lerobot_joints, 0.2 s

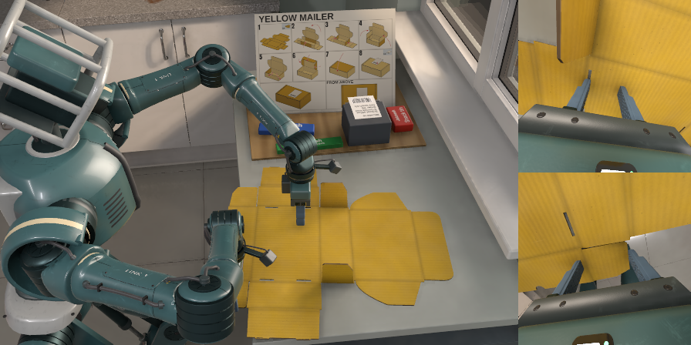R joints 100 34 -115 123 -94 67 -84, 347 -100 13, 1 3 -100, -13 -99 -4, 81. L joints 100 23 -118 81 -76 68 -135, 522 124 15, 0 0 -100, -13 -99 0, 50. Torso joints 353. Base. Camera 385 -946 1056, 3 77 -64, 100 -8 -5
{"right_j1.pos": 100.3, "right_j2.pos": 33.5, "right_j3.pos": -115.1, "right_j4.pos": 122.6, "right_j5.pos": -93.7, "right_j6.pos": 67.2, "right_j7.pos": -84.4, "right_grip.pos": 74, "left_j1.pos": 99.7, "left_j2.pos": 23.5, "left_j3.pos": -117.8, "left_j4.pos": 80.9, "left_j5.pos": -76.4, "left_j6.pos": 68.3, "left_j7.pos": -134.7, "left_grip.pos": 45, "t1.pos": 353.3, "forward.pos": 0.0, "left.pos": 0.0, "turn_left.pos": 0.0}

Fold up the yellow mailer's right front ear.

{"right_j1.pos": 101.5, "right_j2.pos": 33.0, "right_j3.pos": -113.5, "right_j4.pos": 122.2, "right_j5.pos": -91.5, "right_j6.pos": 68.0, "right_j7.pos": -85.1, "right_grip.pos": 73, "left_j1.pos": 98.4, "left_j2.pos": 23.1, "left_j3.pos": -118.3, "left_j4.pos": 80.3, "left_j5.pos": -76.6, "left_j6.pos": 67.3, "left_j7.pos": -134.8, "left_grip.pos": 45, "t1.pos": 352.3, "forward.pos": 0.0, "left.pos": 0.2, "turn_left.pos": 0.0}
